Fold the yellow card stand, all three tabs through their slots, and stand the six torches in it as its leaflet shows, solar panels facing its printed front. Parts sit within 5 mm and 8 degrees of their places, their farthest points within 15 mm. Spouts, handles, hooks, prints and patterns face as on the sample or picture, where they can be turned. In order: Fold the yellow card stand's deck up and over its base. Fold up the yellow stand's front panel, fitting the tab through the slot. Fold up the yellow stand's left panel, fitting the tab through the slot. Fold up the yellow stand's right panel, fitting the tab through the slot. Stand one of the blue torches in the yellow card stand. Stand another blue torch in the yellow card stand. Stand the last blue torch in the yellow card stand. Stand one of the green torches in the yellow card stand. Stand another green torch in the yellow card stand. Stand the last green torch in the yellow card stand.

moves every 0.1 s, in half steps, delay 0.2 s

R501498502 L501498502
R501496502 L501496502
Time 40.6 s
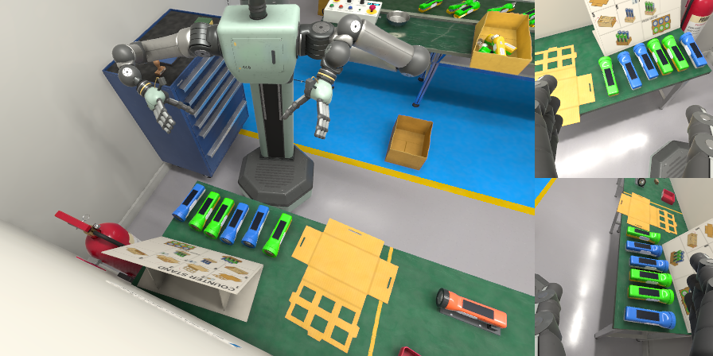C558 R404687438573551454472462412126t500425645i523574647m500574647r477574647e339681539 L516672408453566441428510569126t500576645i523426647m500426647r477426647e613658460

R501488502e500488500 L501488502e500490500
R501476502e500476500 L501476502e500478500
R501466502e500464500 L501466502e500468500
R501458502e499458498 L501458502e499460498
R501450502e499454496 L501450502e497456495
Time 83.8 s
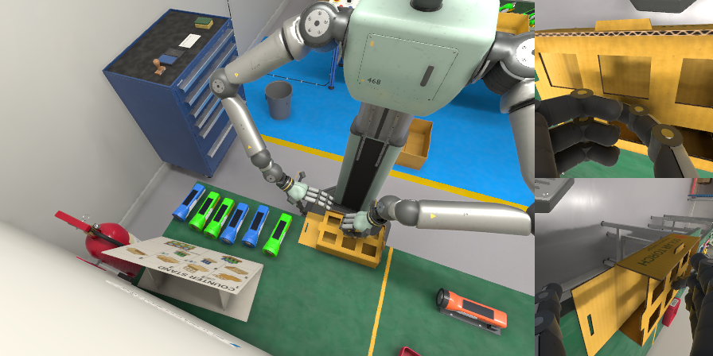C558 R531757373571561465560421486126t500425645i523574647m500574647r477574647e453653439 L558752342468595502584530455000t500495642i523489609m500489608r477490608e643650309

R510468494 Lt500509506
R507456496 Lt500510506
R510454494 Lt500511506
R515454492500498500500 Lt500512507
R518456488499496502500t500503501 Lt500513507
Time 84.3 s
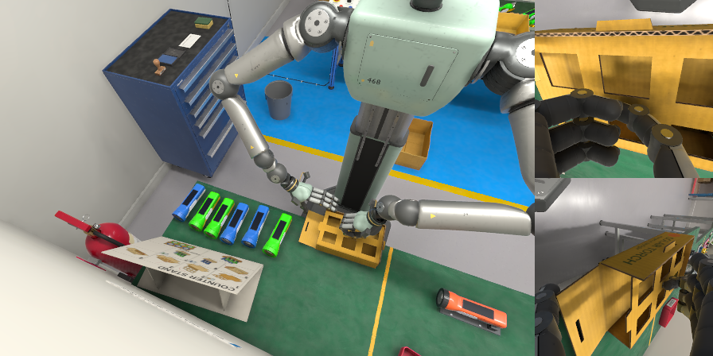C558 R534752370571562466561422486126t500423644i523574647m500574647r477574647e452652438 L558752342467595502584530455000t500496642i523489609m500489608r477490608e643650309

R522466489501484504500
R525474492504466509500t500503501 Lt500514507
R526480495505454514500t500503501e501486419 Lt500515507
R526486497504450516500e507486406 Lt500515508
R522490496503458513500 Lt500516508
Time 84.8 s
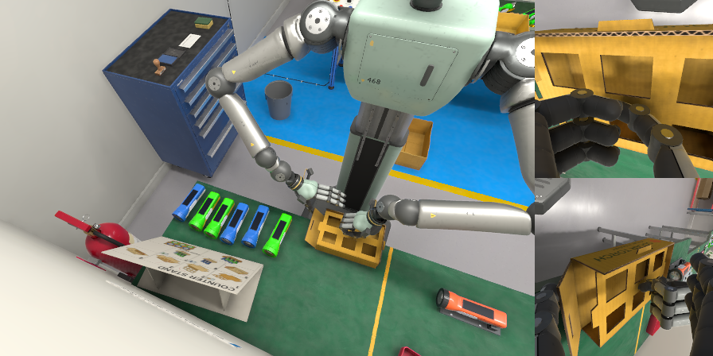C558 R539743369572563472564423490126t500424644i523574647m500574647r477574647e451649434 L558752342467594502584530456000t500497643i523489609m500489608r477490608e643650309

R519492491502472509500
R517496490500486506500 Lt500517508
R517500490t500502501
R515504490500498500500 Lt500518508
R513508491
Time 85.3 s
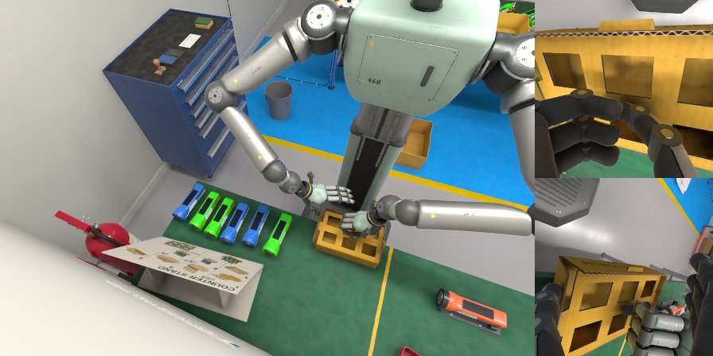C558 R545740367569572499572431512126t500425645i523574647m500574647r477574647e453647416 L558751342467594502584530456000t500497643i523489609m500489608r477490608e643650309

R510510494 Lt500519508
R507506496
R501502502
R490500508 Lt500520509
R485498510
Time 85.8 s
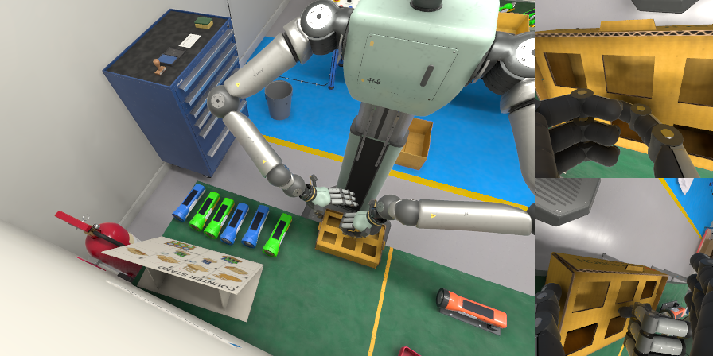C558 R547742365569572500572432513126t500424645i523574647m500574647r477574647e455648413 L558751342467594502584531456000t500498644i523489609m500489608r477490608e643650309

R485498510t500500501
R488498507t500499500 Lt500521509
hold
hold
Lt500521508
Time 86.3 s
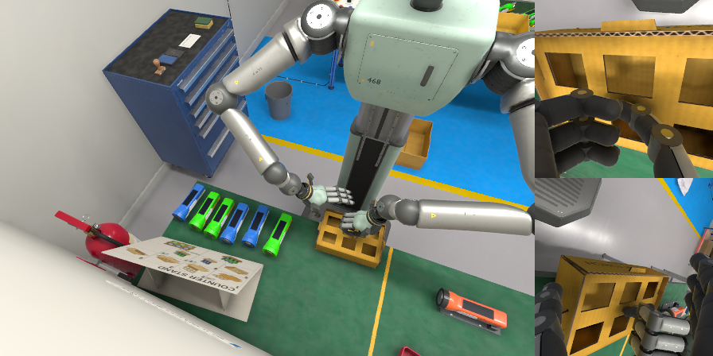C558 R544742367569572500571431513126t500425646i523574647m500574647r477574647e453647415 L558751342467594502584531456000t500498644i523489609m500489608r477490608e643650309

hold
Lt500522508
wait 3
R509502506498504506500 L506510500
R516506517494508513500 L507502498
R527512532487514524500 L509486496
R539516541482522535500 L516468494t500520506
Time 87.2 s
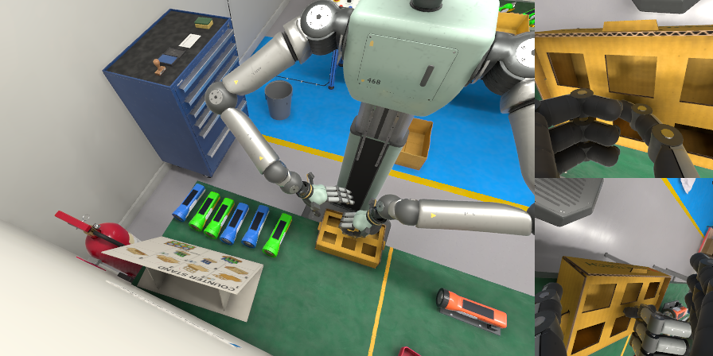C558 R545742368567574498574433512126t500425645i523574647m500574647r477574647e453647416 L557751342467594502584531456000t500500645i523489609m500489608r477490608e643650309

R546518537481526538500 L528460489496500499500t500514504
R552522529478528542500e535554495 L543460480496502501500t500497499e540462490
R551526512478528542500 L565470466496504501500t500487496
R552528500480526542500 L581476453493506502500t500485495
R556532486480526542500 L590480450493506502500t500487495
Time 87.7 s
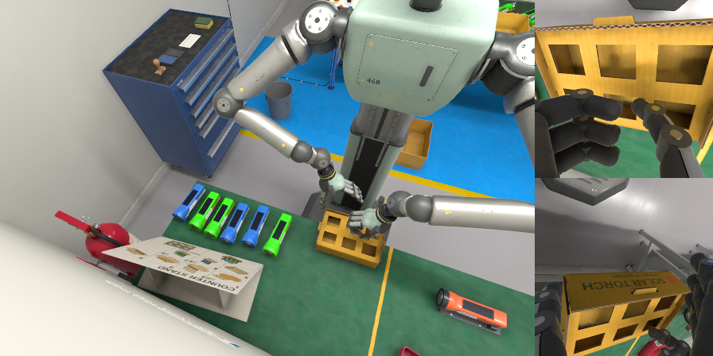C558 R555748376537589473593462502126t500425645i523574647m500574647r477574647e457656420 L565742339467595500584529454010t500516651i523489609m500489608r477490608e649644307

R559534474480528542500 L592480450494506500500t500492496
R553532467481526538500 L593480448492506500500e599456533
R542524460483520533500 L591482448490504499500e591458539
R521514460488510520500 L588486449490500497500e582460541
R498504468496500507500 L586486449490500497500
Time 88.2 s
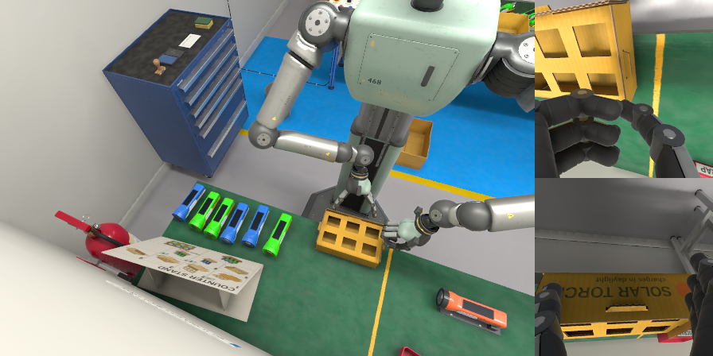C558 R568756369495589454598497482126t500425645i523574647m500574647r477574647e483675402 L589737324466594495581526447000t500501645i523489609m500489608r477490608e676633313

R477500471498490501500 L579486453491500495500
R464500472500482500500 L570488455493498496500
R459498468501480498500 L553492465495498497500
R461498469501478498500 L535496478
R461498467500478500500 L517498492496500499500
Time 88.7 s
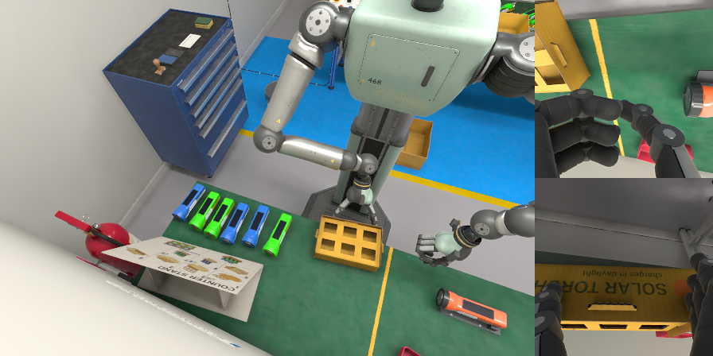C558 R565758360492587451599502488126t500425645i523574647m500574647r477574647e487676398 L612733310469594488582520446000t500501645i523489609m500489608r477490608e696624325

R461500467500480500500 L504498499
R464500465500480500500
R467498462500480500500
R467498460500480500500
R467498460500478500500
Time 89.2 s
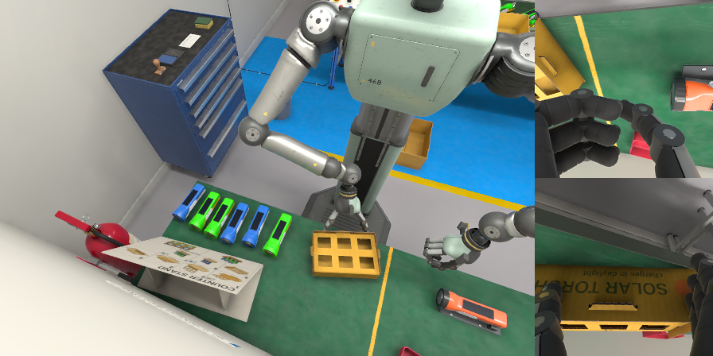C558 R555757350502587450600502508126t500425645i523574647m500574647r477574647e476669401 L615733308470594486582518446000t500501645i523489609m500489608r477490608e699622328

R471498461501478498500
R472498459500480500500
R474498458500480500500
R477498456500480500500
R478496459500480500500
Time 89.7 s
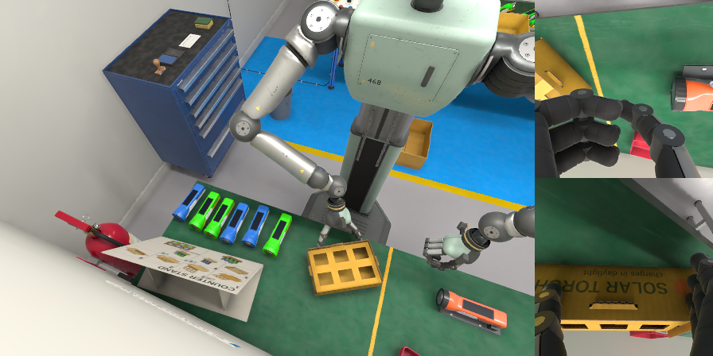C558 R548757338512586451596502527126t500425645i523574647m500574647r477574647e470662400 L615733308470594486582518446000t500501645i523489609m500489608r477490608e699622328

R481496464500482500500e497476479
R483498477500488500500
R488498492500492500500
R490492508
R491482518
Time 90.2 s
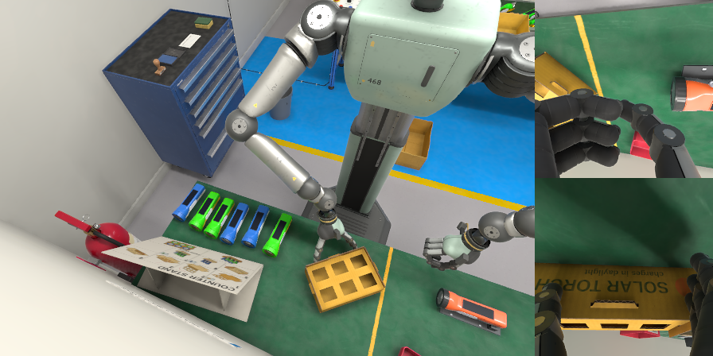C558 R543757329519587454591502542126t500425645i523574647m500574647r477574647e469656395 L615733308470594486582518446000t500501645i523489609m500489608r477490608e699622328

R489468526
R483458526
R486464521
R492476514
R496488507
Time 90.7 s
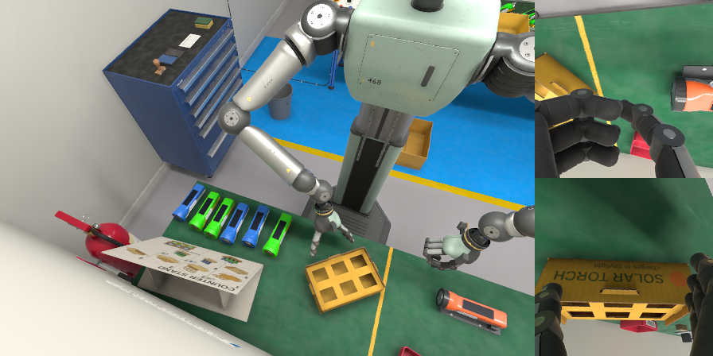C558 R539750333520586454590502543126t500425645i523574647m500574647r477574647e464652399 L615733308470594486582518446000t500501645i523489609m500489608r477490608e699622328

hold
hold
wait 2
R499500504 L501496504
hold
hold
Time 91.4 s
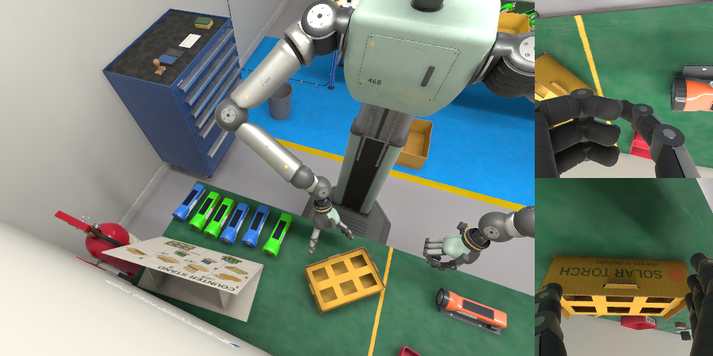C558 R539748335520587454590502543126t500425645i523574647m500574647r477574647e462651401 L615733308470594486582518446000t500501645i523489609m500489608r477490608e699622328

R499498504
hold
hold
R502498501501504496500t500503500i500496500m500497500r500496500
R505496497502512492500t500507500i500493500m500493500r500493500
R505494495503522488500t500509499i500490500m500491500r500491500
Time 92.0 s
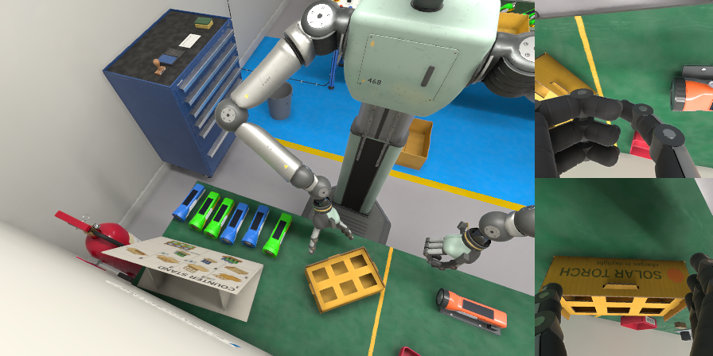C558 R539748335520587454590502543126t500425645i523573647m500573647r477574647e462651401 L615733308470594486582518446000t500501645i523489609m500489608r477490608e699622329

R508492494505532483500t500510499i500490500m500490500r500490500e506510502
R505492491506542479500t500509499i500490500m500490500r500490500
R500492492508548477500t500508500i500490500m500489500r500490500
R495494497510552478500t500506500i500489500m500489500r500489500
R488494499510552480500t500506500i500489500m500489500r500489500
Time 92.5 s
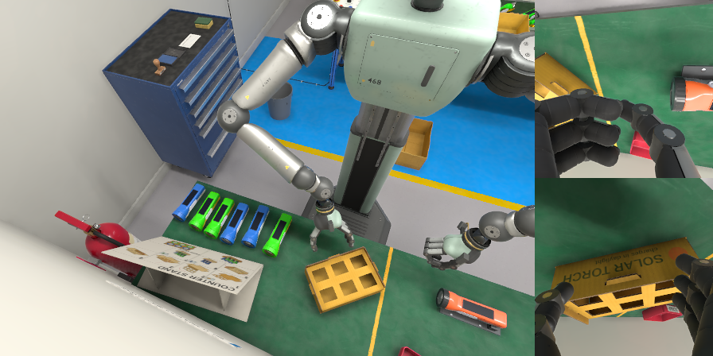C558 R540746332519586453598486515103t500438645i523558647m500559647r477559647e463653402 L615733308470594486582518446000t500501645i523489609m500489608r477490608e699622329

R483496502510552480500t500507500i500489500m500489500r500489500
R480498505512554480500t500508500i500489500m500489500r500489500e503512511
R477498508511554482500t500509500i500488500m500489500r500489500e504512509
R475496508511552482500t500509500i500495500m500495500r500495500e503514511
R473498509511552482500t500510500i500495500m500495500r500495500e503514513
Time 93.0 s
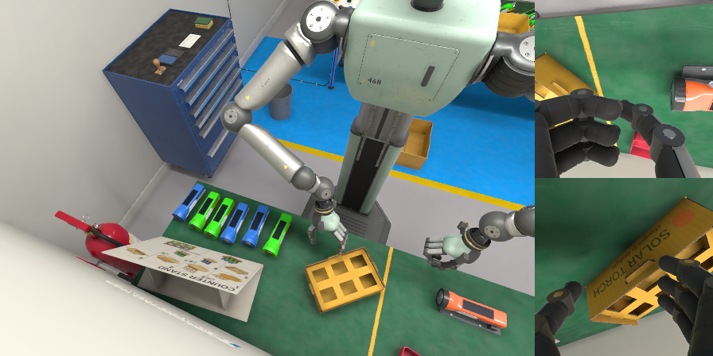C558 R536745332512588454588469464077t500447646i523542647m500542647r477542647e464658406 L615733308470594486582518446000t500501645i523489609m500489608r477490608e699622329

R473496507509554482500t500510500m500496500r500496500
R471496509509556484500t500510500
R469494508508554486500t500501499i500497499
R469494508507554483500t500508498i500494499m500494499r500494499
R467494506505554483500t500502500i500499500m500500499r500499500
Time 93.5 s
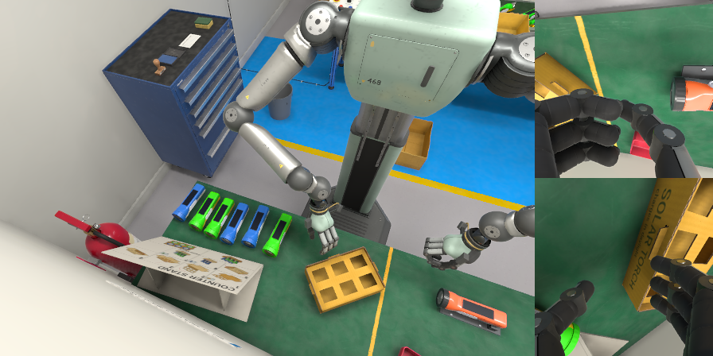C558 R528745334505591459553463424057t500460646i523535647m500535647r477535647e464662411 L615733308470594486582518446000t500501645i523489609m500489608r477490608e699622329

R465492505502554484500t500504500i500499501m500499500r500499500e499504512
R465490505502554484500t500501500i500502500m500502500r500502500
R464490503502554484500i500502500
R462492504501556482500
R462492504499554481500m500501500
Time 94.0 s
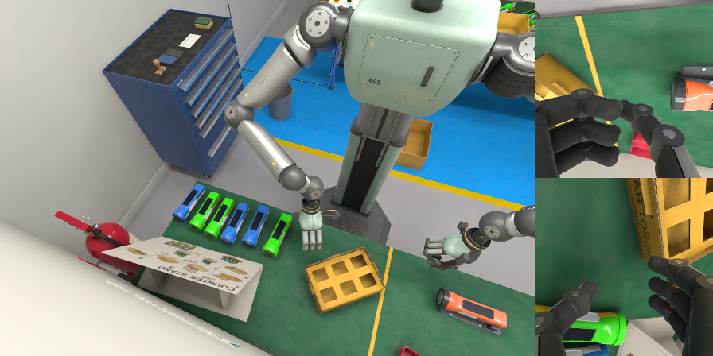C558 R519743335499592462503462408052t500464645i523533647m500533646r477534647e464665415 L615733308470594486582518446000t500501645i523489609m500489608r477490608e699622329

R459494506498554483500
R459494506498554483500
R456496509498554483500e492498521
R454496510498554483500e492496523
R451498512496554482500e492496529
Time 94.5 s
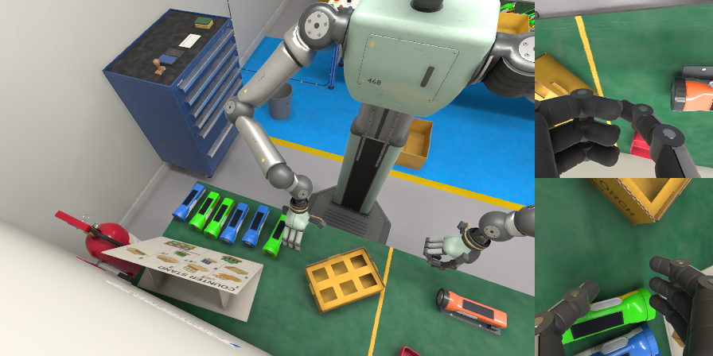C558 R508741335496593463450466420052t500464645i523534646m500534646r477534647e464666421 L615733308470594486582518446000t500501645i523489609m500489608r477490608e699622329

R450498516496554482500e492496531
R447500519497554481500
R447502521496554482500
R446504525496554482500
R445504529494554484500
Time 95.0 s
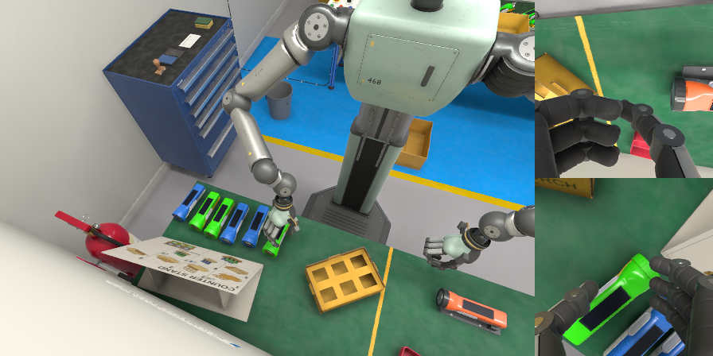C558 R494742339493593464413477457052t500464645i523534646m500534646r477534647e462665430 L615733308470594486582518446000t500501645i523489609m500489608r477490608e699622329

R442504532494554484500
R443506534496550484500e505508549
R447506533495548486500e536540557
R451508536495546488500e558560561
R450508540497542489500e566558555
